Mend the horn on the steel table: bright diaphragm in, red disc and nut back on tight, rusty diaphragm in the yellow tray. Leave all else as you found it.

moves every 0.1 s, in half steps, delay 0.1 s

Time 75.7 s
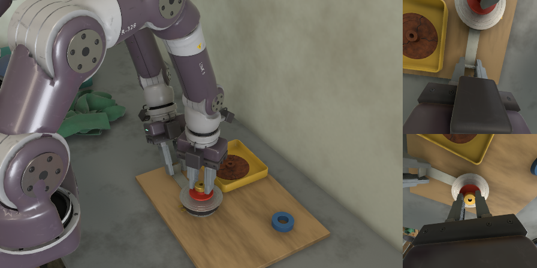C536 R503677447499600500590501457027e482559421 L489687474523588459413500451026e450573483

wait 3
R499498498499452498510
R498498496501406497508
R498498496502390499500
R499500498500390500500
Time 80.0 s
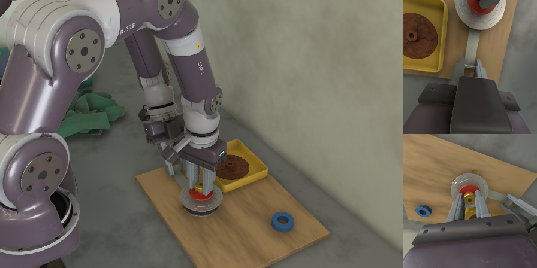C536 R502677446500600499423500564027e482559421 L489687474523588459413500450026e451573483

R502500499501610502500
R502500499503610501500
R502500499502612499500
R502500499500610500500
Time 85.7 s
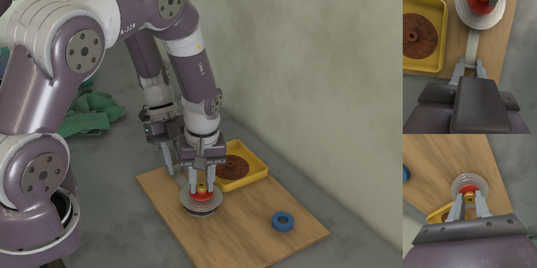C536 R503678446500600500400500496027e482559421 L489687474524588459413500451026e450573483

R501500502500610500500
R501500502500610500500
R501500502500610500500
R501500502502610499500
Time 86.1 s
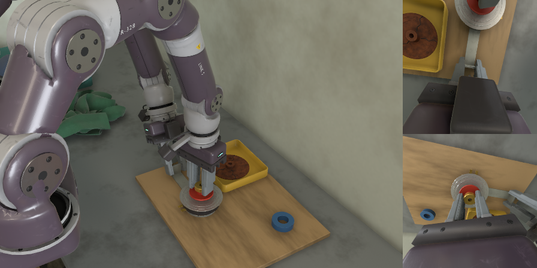C536 R502678446500600499430500572027e482559421 L489687474523588459413500450026e451573483

R502500499502610499500
R502500499502612499500
R502500499500610500500
R502500499500610500500
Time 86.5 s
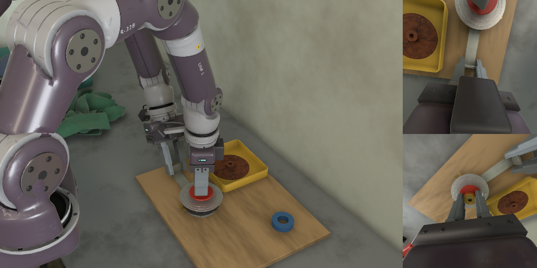C536 R502678446500600499506501600027e482559421 L489687474523588459413500451026e451573483

R502500499502612499500
R501500497502612499500
R501500497500610500500
R501500497500610500500
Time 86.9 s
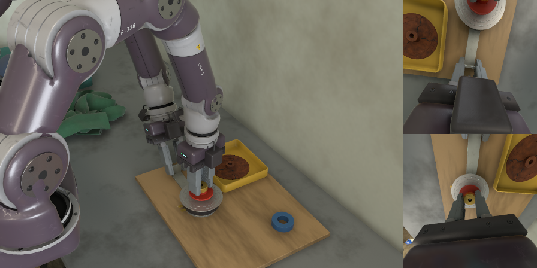C536 R502678447500600500578500563027e482559421 L489687474524588459413500451026e450573483

R501500497500610500500
R501500497500610500500
R501500497500602500500
R500500496500564500500
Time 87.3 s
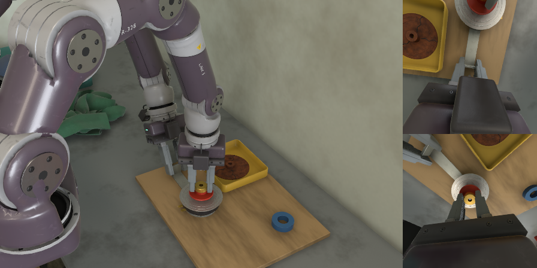C536 R503678447500600500599500485027e482559421 L489687474523588459413500451026e451573483

R498500496500522500500
R498500496500504500500
hold
R498500496500492500510
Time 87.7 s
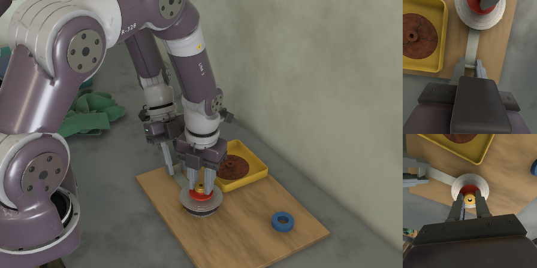C536 R503678447500600500590500457027e482559421 L489687474524588459413500451026e450573483

R498500496500454500508
R499498498500412500500
R500498500500394500500
R500498500500392500500
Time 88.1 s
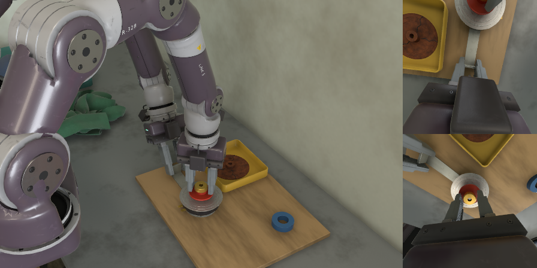C536 R503678446500600500599500490035e482559421 L489687474524588459413500451026e450573483

R499498498500392500500
R499498498500392500500
R497498499502392499500
R497498499502392499500
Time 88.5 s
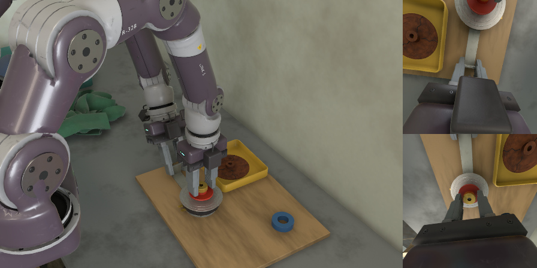C536 R503678446500600499575501566035e482559421 L489687474524588459413500451026e450573483

R499498498500392500500
R499498498500390500500
R499500498500390500500
R497500499500392500500
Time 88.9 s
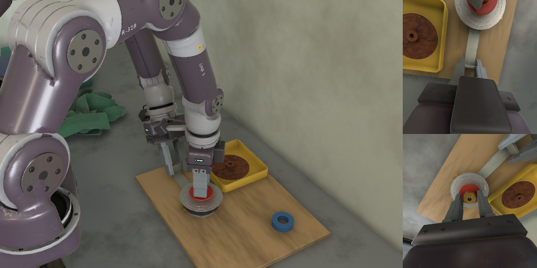C536 R503678446500600500503500600035e482559421 L489687474524588459413500451026e450573483

R497498499500392500500
R499498498500390500500
R499498498502390499500
R497498499502392499500
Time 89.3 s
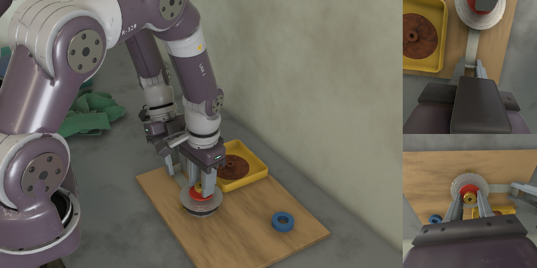C536 R503678446499600500429500570035e482559421 L489687474524588459413500451026e450573483

R497498499499392498500
R500498500499392498500
R500498500500392500500
R499498498500392500500
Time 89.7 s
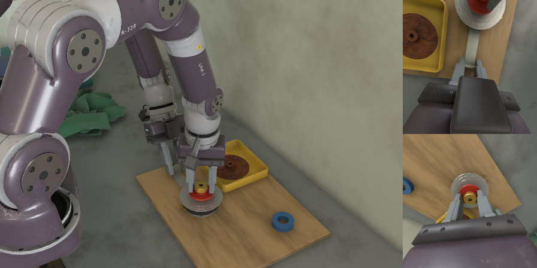C536 R503678446500600500400500495035e482559421 L489687474524588459413500451026e450573483

R499498498502392499500
R497498499502392499500
R497498499500392500500
R499500498500392500500
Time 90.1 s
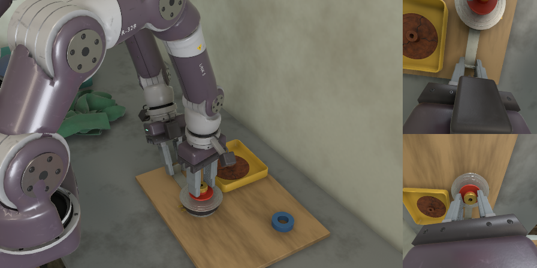C536 R503678446500600500435500424035e482559421 L489687474524588459413500451026e450573483

R499500498502390499500
R499498498502406499465
R497498499500480500500
R497498499500560500500
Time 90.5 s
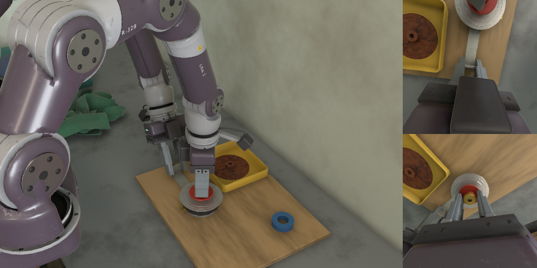C536 R503678446499600500507500400027e482559420 L489687474523588459413500451026e450573483

R497498499500598500500
R497498499500604500500
R497498499498604501500
R498498501498604501500
